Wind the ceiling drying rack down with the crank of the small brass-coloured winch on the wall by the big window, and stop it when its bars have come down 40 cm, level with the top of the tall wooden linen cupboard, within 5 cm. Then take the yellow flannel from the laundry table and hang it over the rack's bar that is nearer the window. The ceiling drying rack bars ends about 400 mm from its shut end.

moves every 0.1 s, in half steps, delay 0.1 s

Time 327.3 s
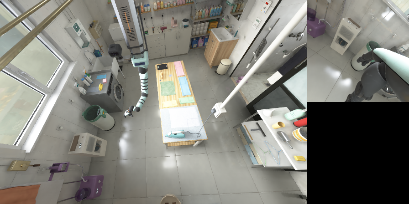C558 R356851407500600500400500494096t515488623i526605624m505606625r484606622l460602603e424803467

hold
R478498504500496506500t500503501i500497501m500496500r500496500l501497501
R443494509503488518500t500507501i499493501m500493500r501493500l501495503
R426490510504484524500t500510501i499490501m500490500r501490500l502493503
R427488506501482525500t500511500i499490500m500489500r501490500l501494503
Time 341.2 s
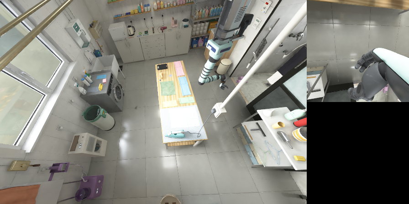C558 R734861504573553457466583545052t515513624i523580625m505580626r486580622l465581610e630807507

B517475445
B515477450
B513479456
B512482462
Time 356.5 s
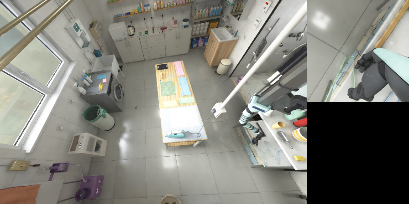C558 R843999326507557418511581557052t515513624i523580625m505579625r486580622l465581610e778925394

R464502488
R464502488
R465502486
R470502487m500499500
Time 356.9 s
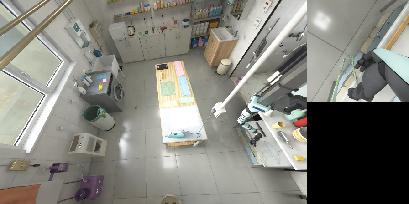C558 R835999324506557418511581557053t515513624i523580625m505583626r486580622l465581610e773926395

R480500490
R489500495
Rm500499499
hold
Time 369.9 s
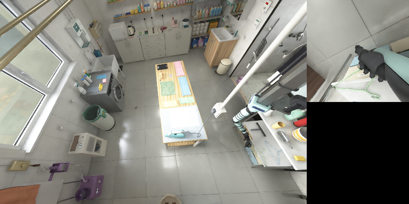C558 R824999314541503409499600503000t559598579i523562591m505564597r487561593l469557582e760927404

R498502499503500503500t498501500i500497497m500497497r500497497l500498498
R501502498504500501500t497502499m500497497r500497497l500498498
R501502498504500501500t496501499i500498497m500497497
R501500498504500501500t497501499
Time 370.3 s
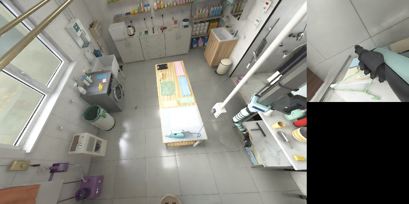C558 R824999314541507409497600506000t558599579i523559588m505560594r488557589l470554579e760927404

R502500501504500501500i500499499r500499499
R500502500504500501500i500498498m500498497r500498497l500499498
R500502500503500503500t499500500i500498497m500498497
R501502498i500498497m500498497r500498497l500498498
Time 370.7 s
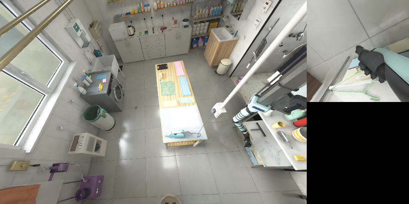C558 R824999314541510409496600509000t556599578i523558586m505558591r488555587l470553578e760927404

R501502498502500501500m500498497l500499499
R500502500504500501500i500499498r500499498
R500500500504500501500t499501500i500499498m500498498r500499498l500499499
R500500500504500501500m500499498
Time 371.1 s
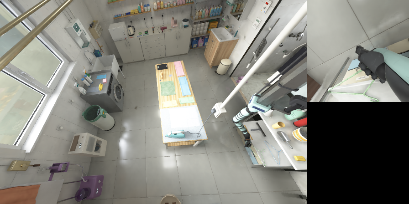C558 R824999314541512410495599511000t555599578i522556583m505556588r488554584l470552576e760927403

R500502500i500499498m500499498r500499498
R500502500501500502500m500499498
hold
hold
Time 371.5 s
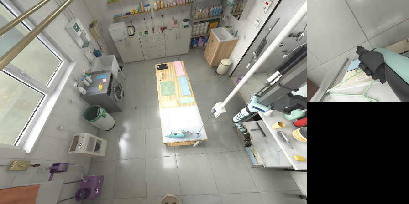C558 R824999314541514410494599513000t554600578i522556581m505554585r488553582l470551576e760927403

Rt501499500m500500499r500500499l500499499
hold
Ri500499499r500499499
Rm500499499r500499499l500499499
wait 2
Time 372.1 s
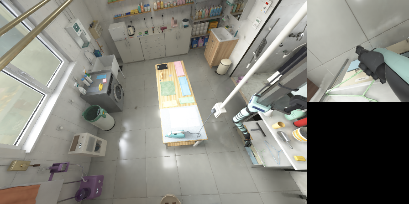C558 R824999314541514410494599513000t555599578i522555581m505554584r488552581l471550574e760927403

R494490513m500499499r500500499
R487480525t499501500
R475478530500504500500
R469480522500506500500i500499499m500500499r500499499l500499499
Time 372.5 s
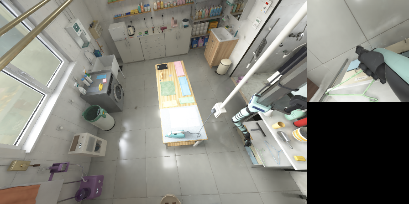C558 R821999318540515410494599513000t554600578i522555581m505553583r488552580l471550574e755926407

R461480512500510500500
R449482504500516500500
R437482501498520499500
R432484497498522499500m500500499r500500499
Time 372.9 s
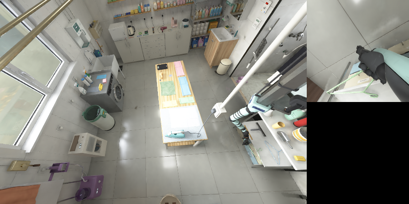C558 R811999320532515406495599514000t554600578i522554580m505553583r488551579l471549573e748925411

R433484493498522499500
R433484493500524500500l500500499
R433484495500524500500i500500499
R437484495500522500500m500500499r500500499
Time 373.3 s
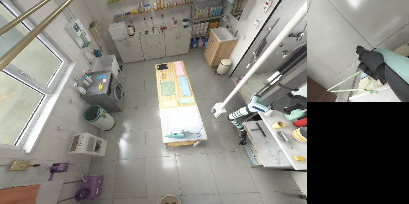C558 R796999319515515402498599515000t554600578i522554580m505553582r488551578l471549573e743924416

R461490497l500500499
R488498499498504499500i500499499
Rm500499499r500500499
hold
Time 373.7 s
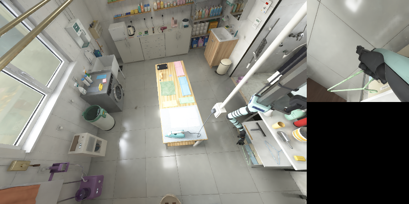C558 R788997319507515401499599515000t554600578i522554579m505553582r488551578l471549572e743924418

B499500500
Rm500499499 B493500500
Ri500500499r500500499 B483500500
B472499500
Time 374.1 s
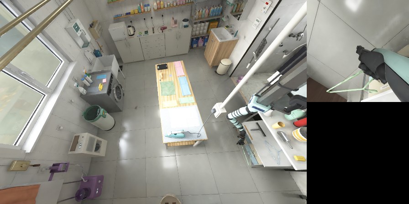C558 R788997319507514401499599514000t554600578i522553579m505552581r488552577l471549572e740924419

B461499500
R495500503 B451499500
Ri500500499 B444499500
R497500503 B439499500
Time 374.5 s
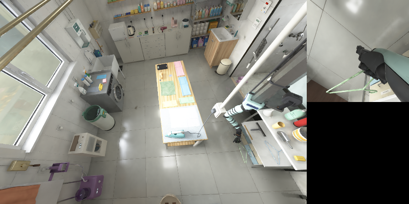C558 R773997331507514401499599514000t554600578i522553578m505552581r488552576l471549572e724924432

B437498500
B437498500
B439499500
B443499500
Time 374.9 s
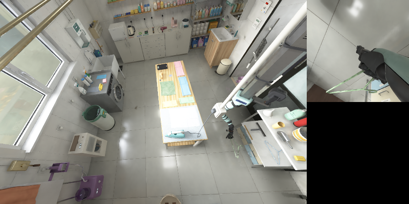C558 R749997348507514401499599514000t554600578i522554578m505552581r488552576l471549572e701924449

B449499500
B457499500
B467499500
B478500500
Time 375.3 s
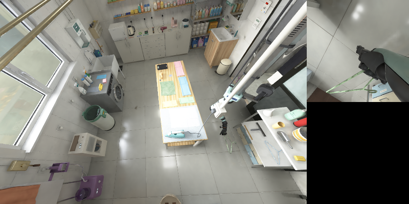C558 R731997362507514401499599514000t554600578i522554578m505552581r488552576l471549572e685924461

B490500500
hold
hold
hold
